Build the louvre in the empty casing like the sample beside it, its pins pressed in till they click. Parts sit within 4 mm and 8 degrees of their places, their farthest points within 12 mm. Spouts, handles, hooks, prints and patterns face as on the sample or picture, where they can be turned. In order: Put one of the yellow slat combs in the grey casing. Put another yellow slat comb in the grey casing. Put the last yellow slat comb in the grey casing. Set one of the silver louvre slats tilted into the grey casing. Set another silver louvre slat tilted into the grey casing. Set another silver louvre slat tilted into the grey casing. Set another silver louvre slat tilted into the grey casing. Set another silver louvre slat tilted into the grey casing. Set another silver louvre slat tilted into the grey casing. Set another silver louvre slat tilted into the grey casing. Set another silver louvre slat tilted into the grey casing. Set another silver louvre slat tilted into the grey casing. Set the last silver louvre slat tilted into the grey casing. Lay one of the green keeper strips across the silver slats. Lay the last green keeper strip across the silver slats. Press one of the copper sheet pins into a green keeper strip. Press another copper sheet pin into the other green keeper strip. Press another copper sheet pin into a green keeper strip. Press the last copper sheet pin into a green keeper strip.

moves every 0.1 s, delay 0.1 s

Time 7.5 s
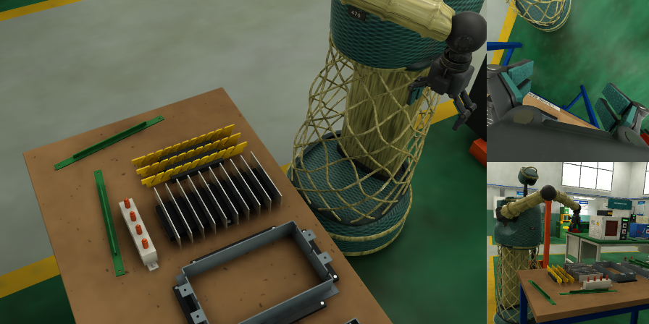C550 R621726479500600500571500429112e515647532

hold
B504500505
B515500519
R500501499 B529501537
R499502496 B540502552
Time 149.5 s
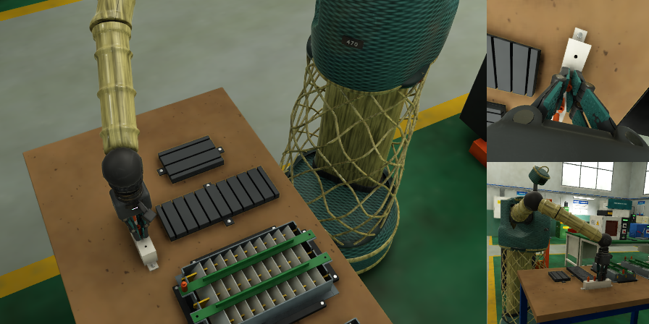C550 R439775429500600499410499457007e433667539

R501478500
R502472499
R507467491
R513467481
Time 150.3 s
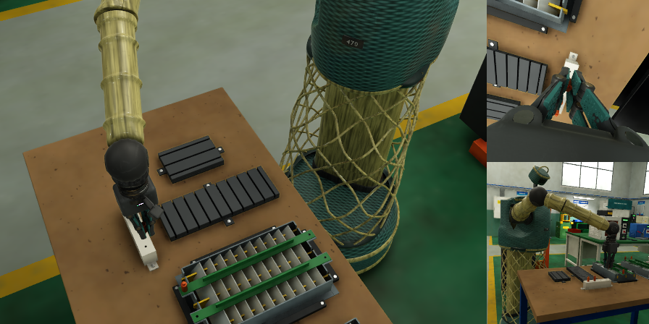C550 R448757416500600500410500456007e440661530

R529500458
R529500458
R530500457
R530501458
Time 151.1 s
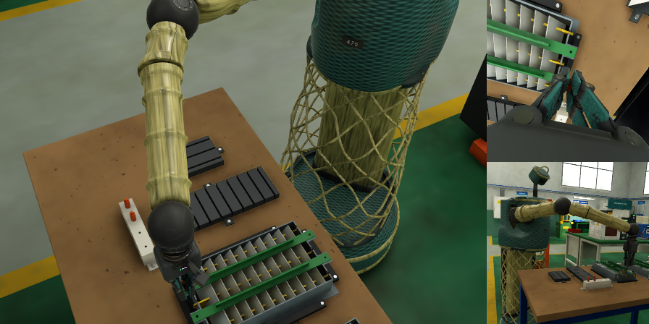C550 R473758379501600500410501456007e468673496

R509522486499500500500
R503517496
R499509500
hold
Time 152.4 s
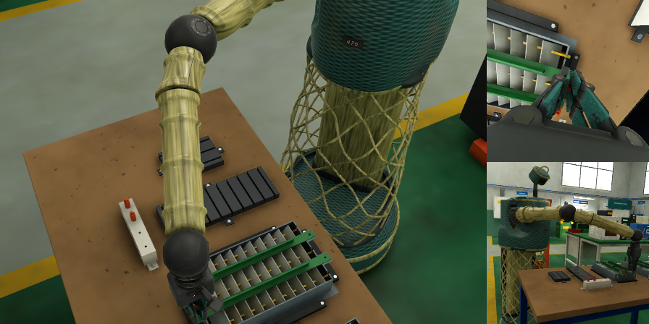C550 R478768372501600499410500456007e475681489

R500501500
R500504500
R500507500
R501508500
R500511500
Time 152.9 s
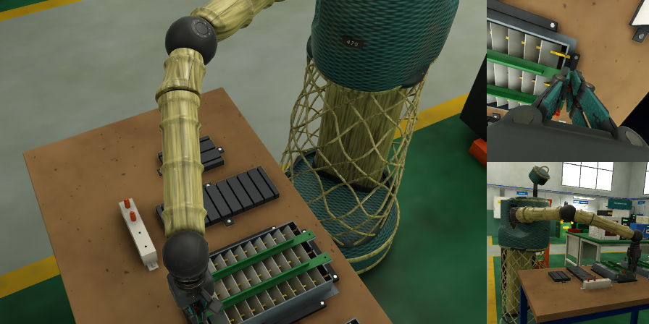C550 R478769372501600499410501456007e475682489

R499515500
R499516500
R499518500
R499516500
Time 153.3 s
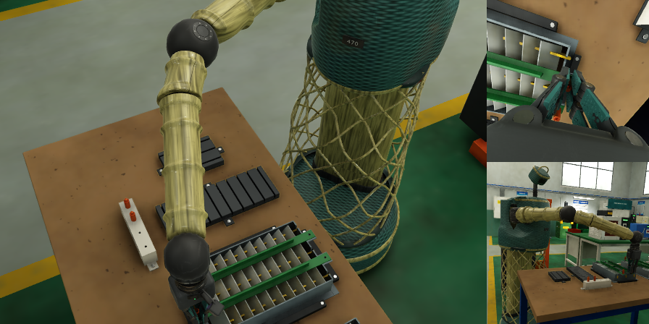C550 R478771372501600499410500456007e476684489

R499515500
R499512500
R499508500e502498499
R499505500e501499500
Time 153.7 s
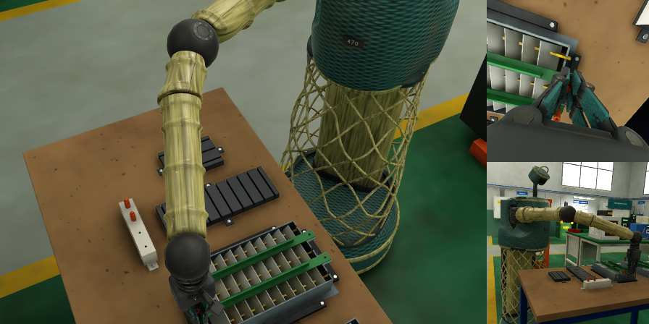C550 R478771372501600499410500456007e476684489

R499502500
hold
hold
R499502500500500500515
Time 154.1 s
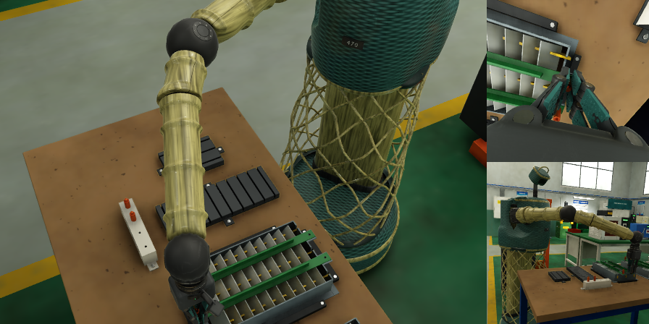C550 R478771372501600499410501456007e476683489

hold
hold
hold
R501497500
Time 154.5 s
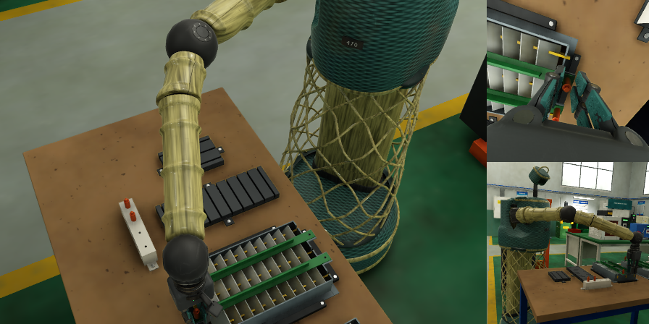C550 R478772372501600499410501456022e476683489

R501490500
R499481501
R492473511
R485472524
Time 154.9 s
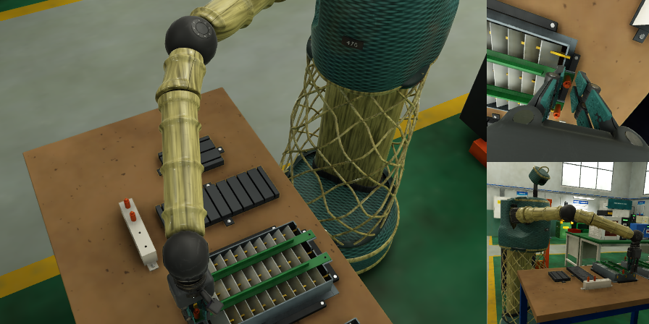C550 R478768372501600499410501456022e475681490

R476481536
R471492544500500500500
R469499547
R470500547501500500503e465482539
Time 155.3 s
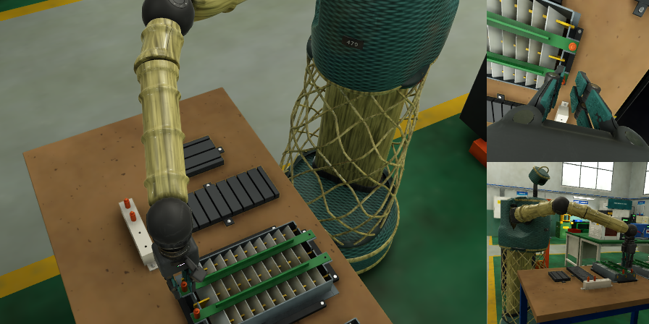C550 R468760386500600498410500456022e460670503

R469499547501500500503
R469499547
R469501548
R469500547
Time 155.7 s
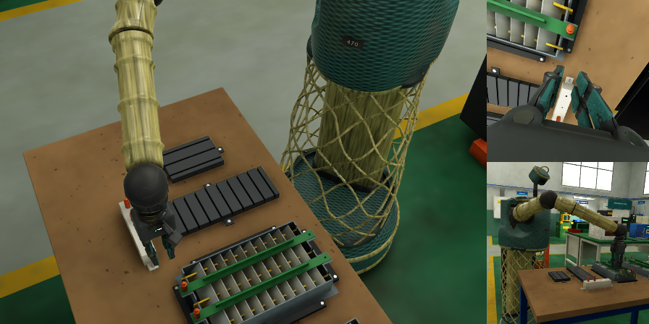C550 R455760407500600498410499456025e445663521

R470500547
R471501546
R472506544
R475510538
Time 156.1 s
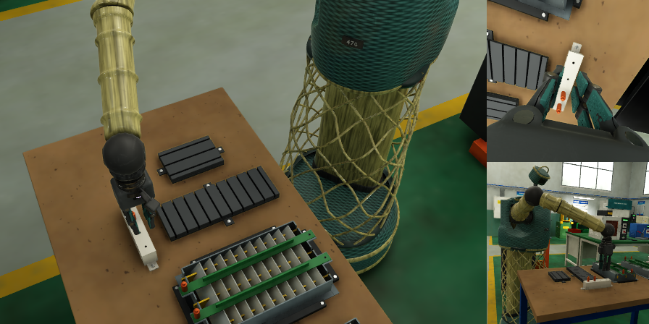C550 R442760427500600498410499456025e434660541

R484515525
R493515511
R499510503
hold
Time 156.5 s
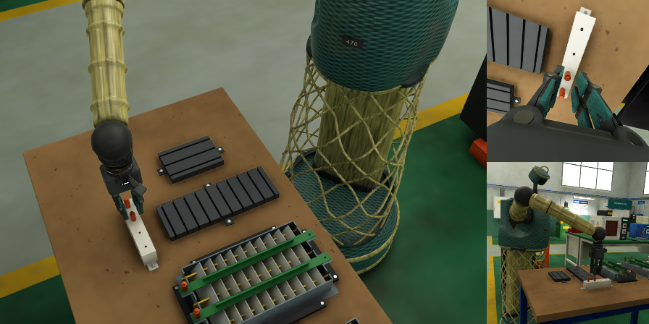C550 R434766439500600499410500456025e428662551

hold
hold
hold
R501500499
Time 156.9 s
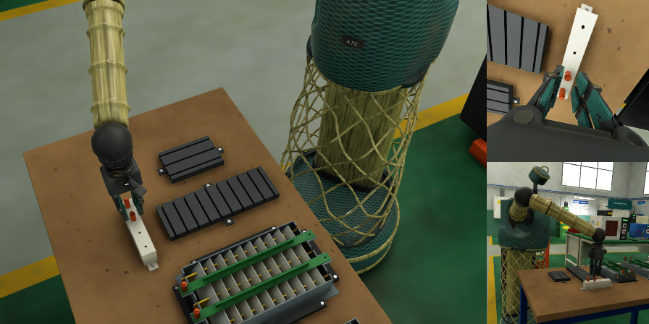C550 R434767439500600499410500456025e428662551

R502500499
hold
hold
hold
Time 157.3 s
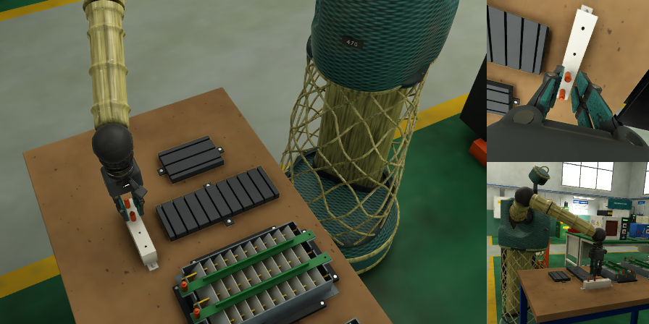C550 R434767439500600499410500456025e429662550

R500508500
R501516500
R501519500
R500516500
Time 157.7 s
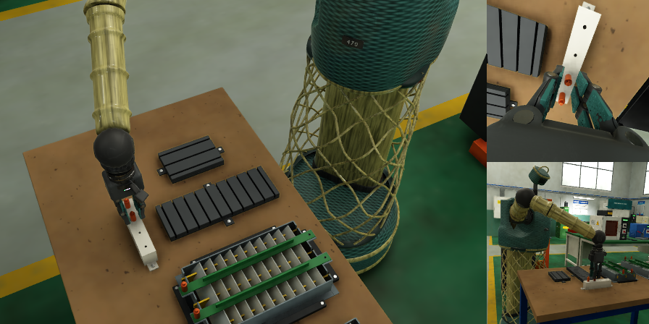C550 R434771439500600499410500456025e429664549

R500510500
hold
hold
R501499500500501501475
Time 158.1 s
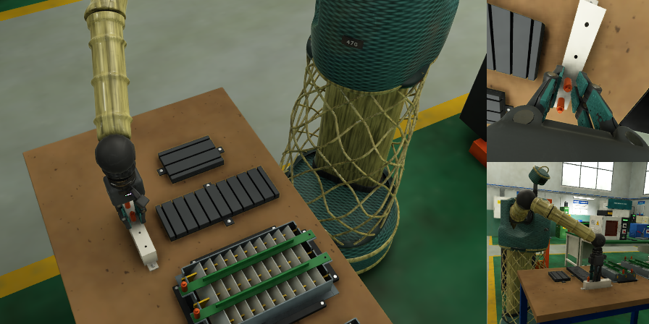C550 R434775439500600499410500456025e428666548

hold
R501499500500500500500
hold
R500498500
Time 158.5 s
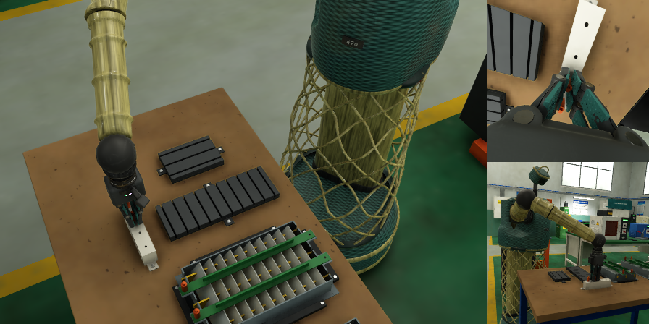C550 R434775439500600499410499457007e429666548

R500494500
R501487500
R501478500
R505473499
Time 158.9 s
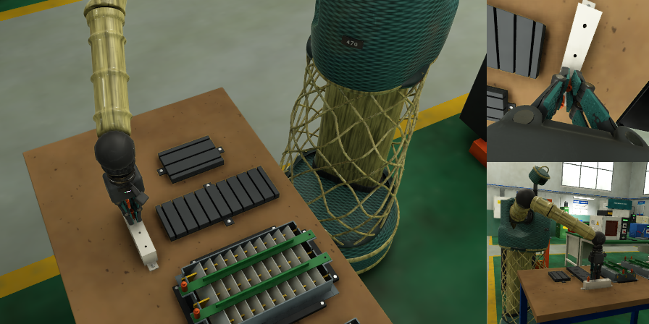C550 R434771439500600499410499457007e429665549

R520475497
R536481495500500500500
R547490494
R551497493
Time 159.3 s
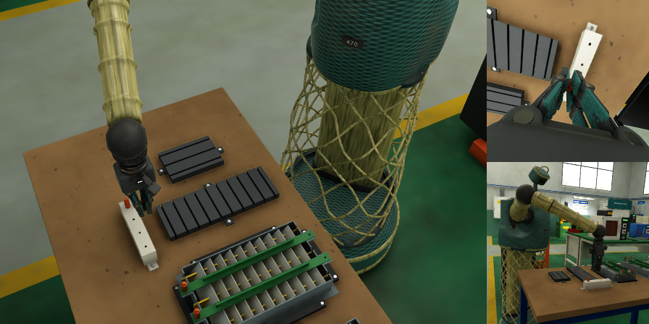C550 R445762437500600499410499457007e430659549

R552501493
R551501494
R552500494
R552499493
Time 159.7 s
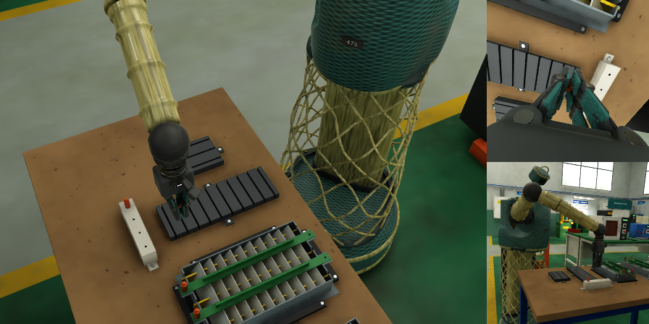C550 R467762435500600499410499457007e435654541

R552500493
R552501494
R551501494
R552500494
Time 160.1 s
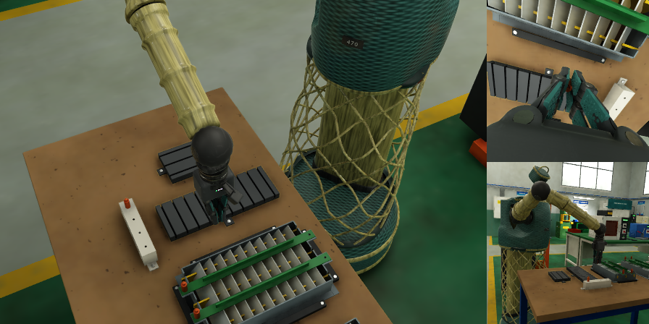C550 R490762432500600499410499457007e443651531

R551500493
R551500493
R551500494
R552500494
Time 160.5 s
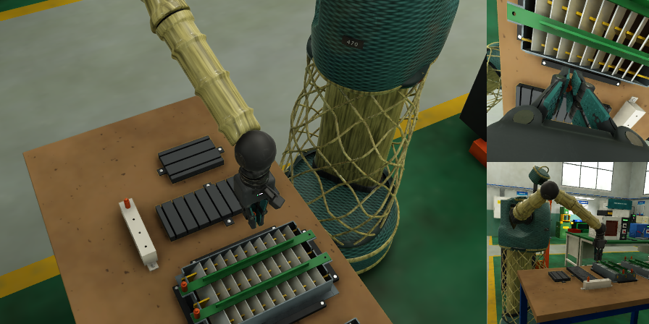C550 R513763429500600499410499457007e452649519

R552500493
R550501493
R546504494
R541507495
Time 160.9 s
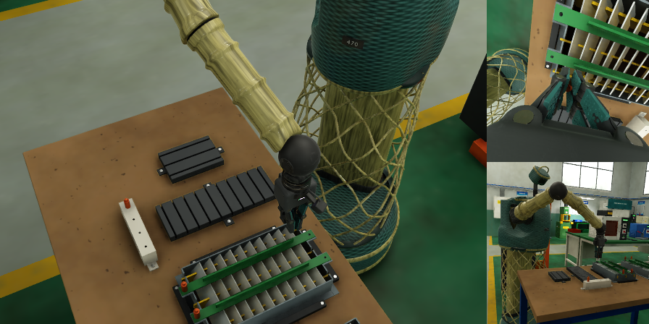C550 R535763426500600499410499457007e464648507

R527511497
R512512499
R502508500
hold
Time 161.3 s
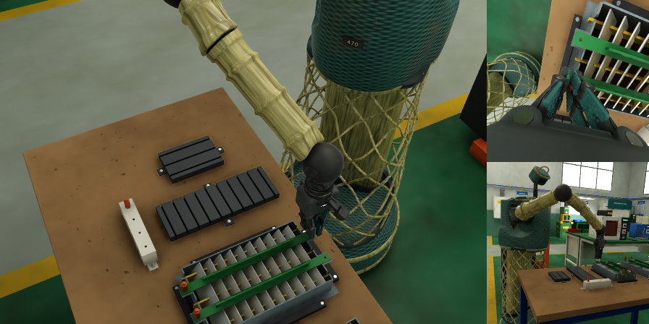C550 R545768424500600499410500457007e472650500

hold
hold
R501502500
R501505500501500500500
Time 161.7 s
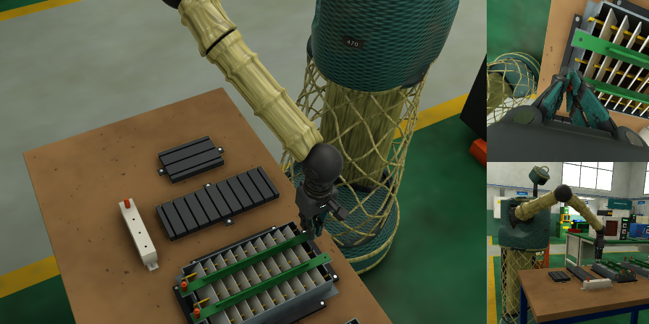C550 R545768424500600499410500457007e472650500

R500507500
R500508500
R500510500
R501513500
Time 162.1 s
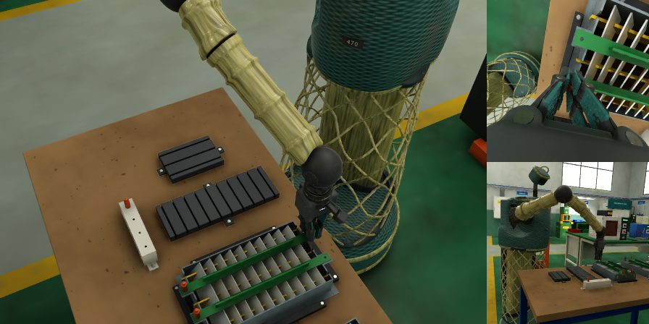C550 R545771425500600500410500457007e472652499

R501515500
R500517500
R500514500
hold
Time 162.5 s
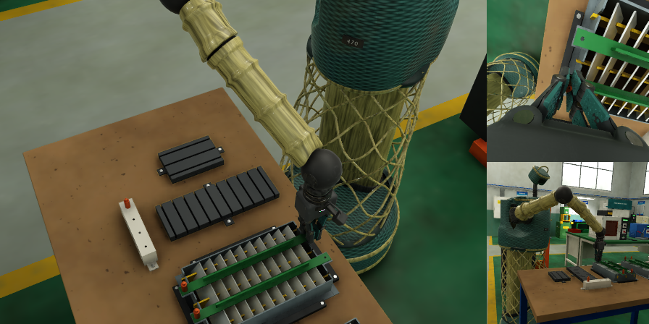C550 R545772425500600499410500457007e473653498

R500510500
R500507500
R500503500
R501501500
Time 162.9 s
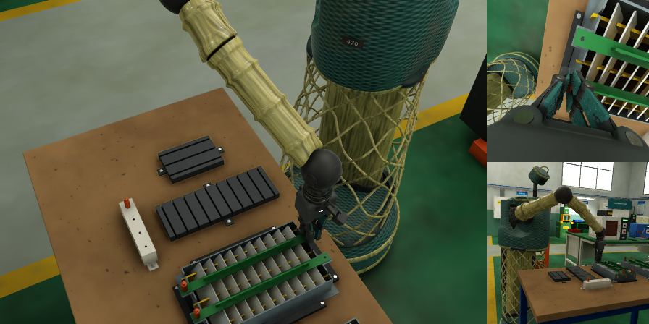C550 R545772425500600500410500457007e472653498

R501500500
hold
hold
R501500500500500500515
hold
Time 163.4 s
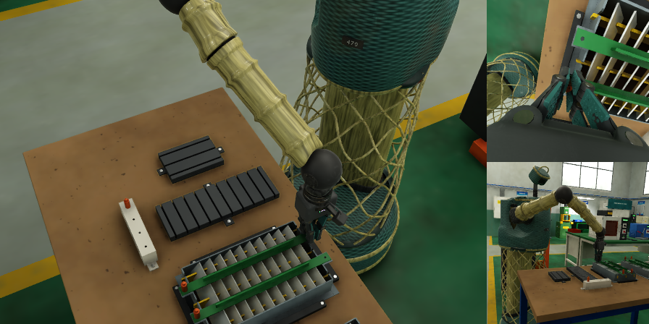C550 R545772425500600500410500457007e472653498

hold
hold
R500495500
R500487500
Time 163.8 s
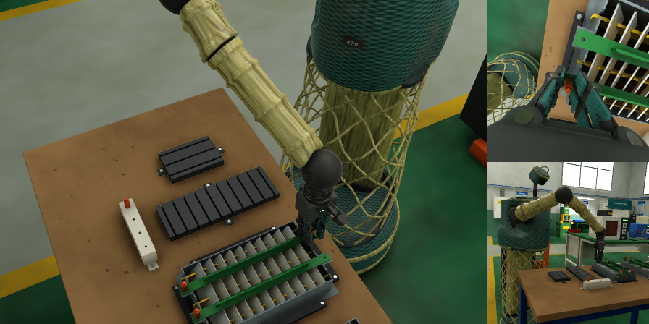C550 R545772425500600500410500457022e473653498

R494478501e496486509
R485472503e489483516
R472476506e480487522
R458487509e473493526
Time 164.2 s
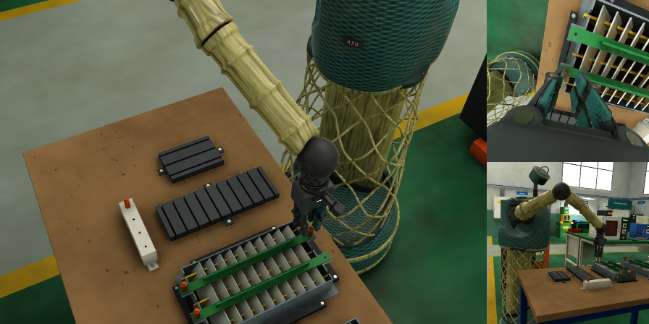C550 R541762425500600499410500457022e470648502

R450496510
R449499510
R450500511
R450500511
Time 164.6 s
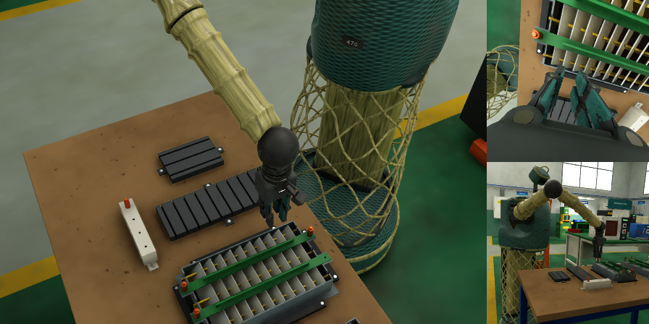C550 R519760430500600500410500457022e458646514

R450500510
R450500510
R450500511500500500503
R450500511500500501503
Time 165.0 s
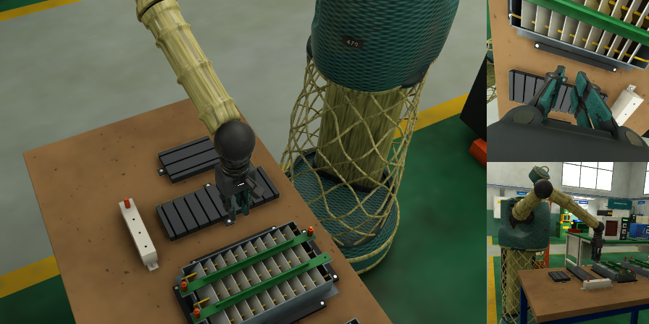C550 R497760434500600499410500457022e446648527

R450500511500500501500
R450500510
R450500510
R450499510
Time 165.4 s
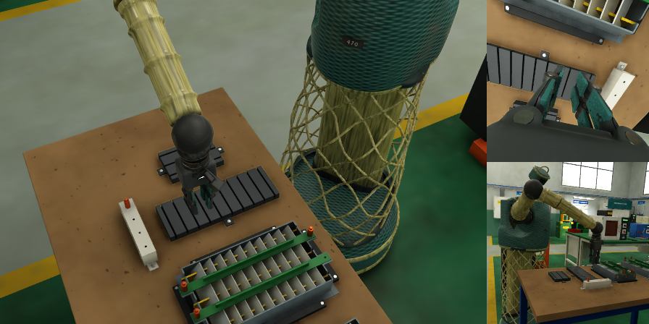C550 R474760439500600499410500457025e437650540

R450499510
R450500510
R450501511
R450501511
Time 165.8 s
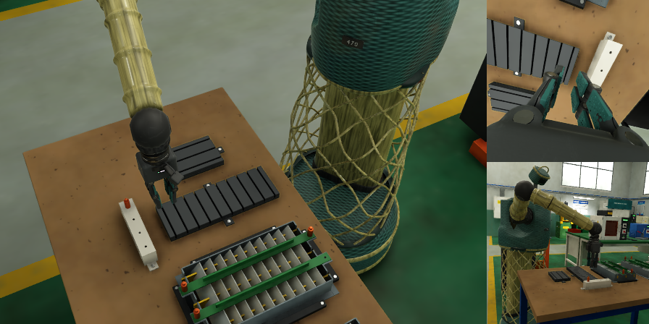C550 R452760444500600499410500457025e431654551

R452504510
R457509509
R469513506
R483515503
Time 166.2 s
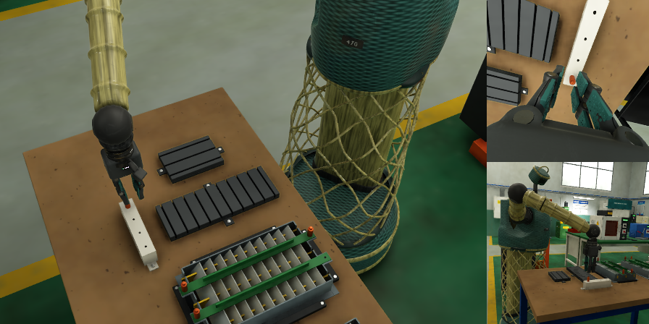C550 R432763448500600499410500457025e426658559

R495511501499500501500
R500505500
hold
hold
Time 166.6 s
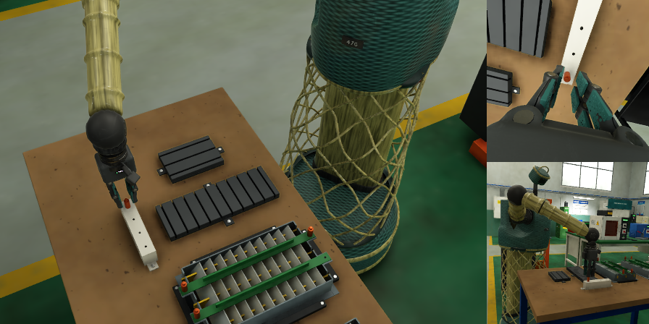C550 R429767449500600498410499457025e425661560

R502508500
R502516500
R501519500
R500516500
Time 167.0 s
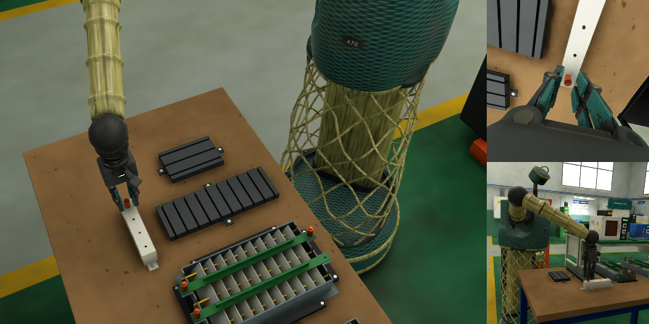C550 R429771449500600498410499457025e425662559

R501510501
hold
R501499500
R501499500501500500475
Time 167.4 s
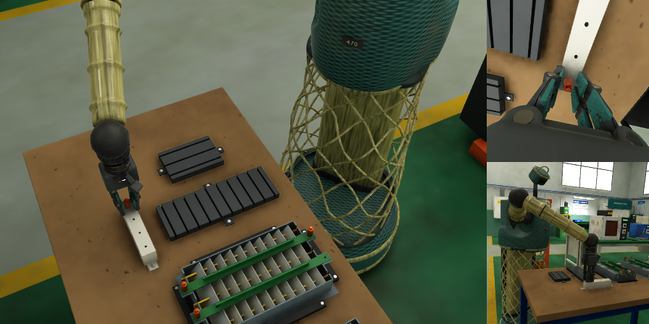C550 R429775449500600498410499457025e425664558

hold
hold
hold
R500498500
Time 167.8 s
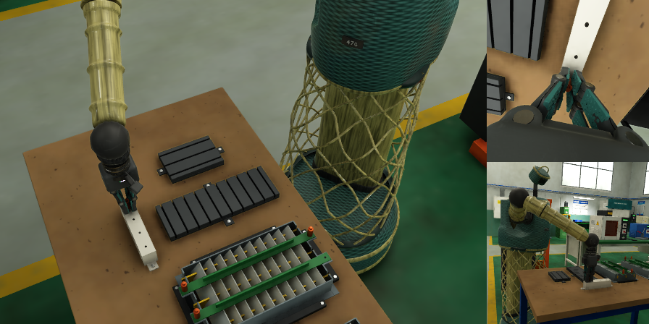C550 R429775449500600499410499457007e425664557

R500493499
R501486499
R502476500
R506470499
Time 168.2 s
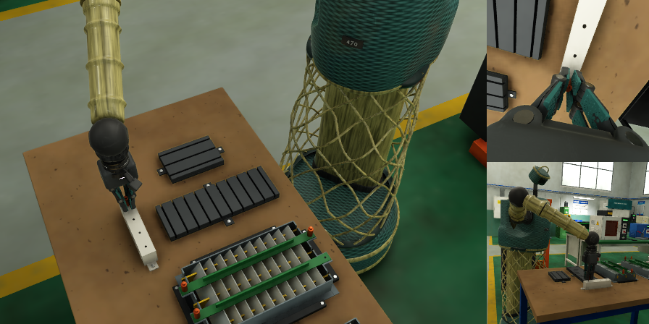C550 R429771449500600499410499457007e425663558

R522474493
R539484487
R549492483
R552498483
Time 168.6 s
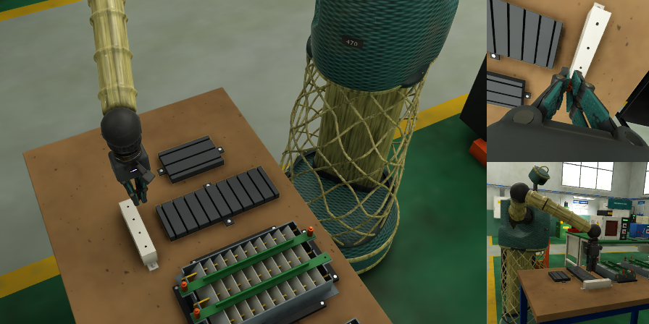C550 R441762445499600499410499457007e428657557

R552500484
R551500484
R552500483
R552500483
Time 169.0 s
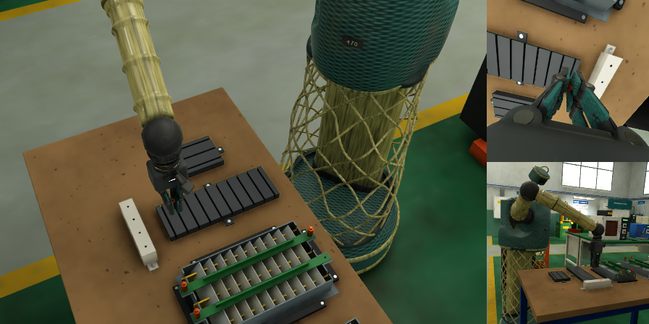C550 R463762438499600500410499457007e434653545

R552500483
R552500484
R552500483
R551500483
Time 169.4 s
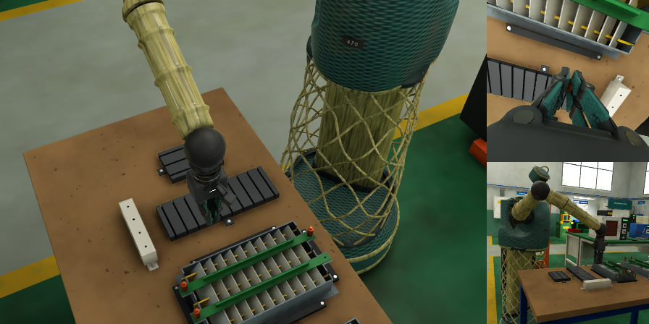C550 R486762430499600500410499457007e442651531

R551500483
R551500484
R551500484
R551501484
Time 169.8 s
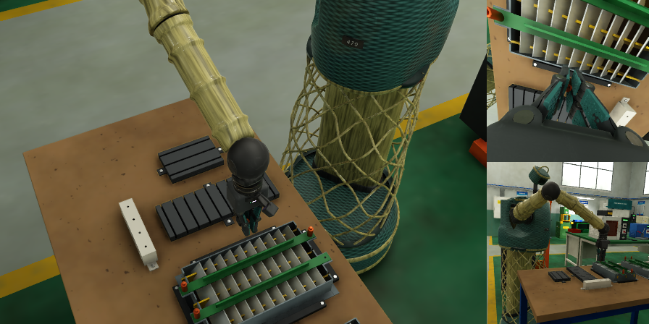C550 R509762423500600500410500457007e453650517

R551500483
R552500483
R552500483
R551501483
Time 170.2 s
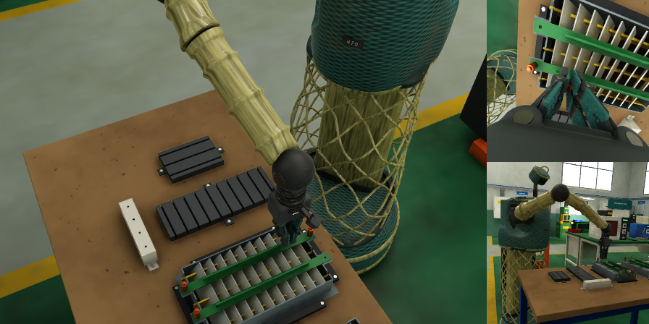C550 R532763415500600500410500457007e467650504

R547503485
R542506487
R528510491
R513513496
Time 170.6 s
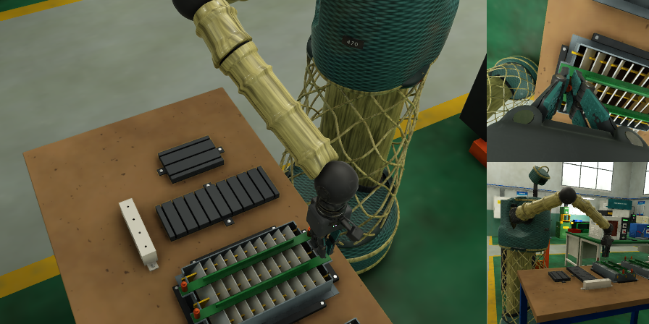C550 R551764409500600500410500457007e481653493

R503509500500499499500
hold
R499499500
hold
